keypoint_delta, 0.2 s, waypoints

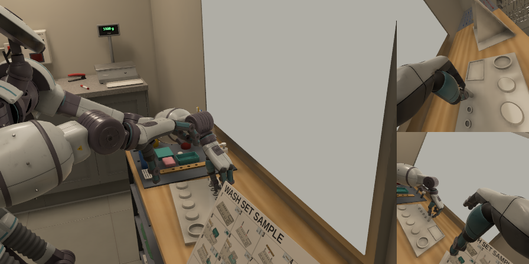R -88 413 887, 34 88 32, 65 -47 60, 119, tips 21 -14 152, 30 130 154, 6 130 155. L 42 678 1171, 2 100 -2, -66 3 75, 2, tips 22 -42 153, 24 -74 155, 9 -55 87. Base. Camera 762, -2 36 93, 100 5 0

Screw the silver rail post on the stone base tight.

R500500500t500500500i500500500m500500500 L500501500504499497498499503t498483495i503517495m500500499
